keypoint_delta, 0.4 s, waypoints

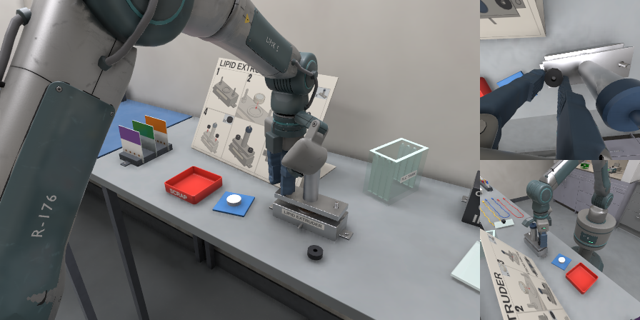R 86 395 601, -1 100 0, 45 0 -89, 27. Camera 473, -2 47 88, 100 4 0

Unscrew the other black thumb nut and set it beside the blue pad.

R490499505544501517458501485
